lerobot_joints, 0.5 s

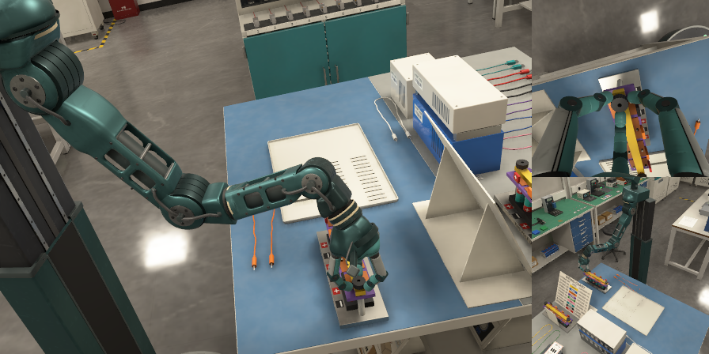R joints 0 27 80 -20 -72 -150, 587 -36 121, -1 0 -100, -87 50 0, 27, tips 0 -22 152, 19 11 153, -19 11 152. Torso joints 784. Base. Camera 645 -724 880, -23 79 -57, 97 16 -18
{"j1.pos": -0.1, "j2.pos": 27.0, "j3.pos": 79.8, "j4.pos": -20.0, "j5.pos": -72.1, "j6.pos": -149.8, "grip.pos": 18, "thumb_x.pos": 0.0, "thumb_y.pos": -21.8, "thumb_z.pos": 152.3, "index_x.pos": 18.6, "index_y.pos": 10.8, "index_z.pos": 152.8, "middle_x.pos": -19.3, "middle_y.pos": 11.1, "middle_z.pos": 152.4, "t1.pos": 783.8, "forward.pos": 0.0, "left.pos": 0.0, "turn_left.pos": 0.0}

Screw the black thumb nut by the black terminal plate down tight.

{"j1.pos": 2.7, "j2.pos": 25.3, "j3.pos": 82.6, "j4.pos": -6.8, "j5.pos": -68.3, "j6.pos": -169.9, "grip.pos": 5, "thumb_x.pos": 0.0, "thumb_y.pos": -10.8, "thumb_z.pos": 148.0, "index_x.pos": 4.0, "index_y.pos": 2.8, "index_z.pos": 145.6, "middle_x.pos": -6.0, "middle_y.pos": 3.9, "middle_z.pos": 146.0, "t1.pos": 783.8, "forward.pos": 0.1, "left.pos": 0.0, "turn_left.pos": 0.0}
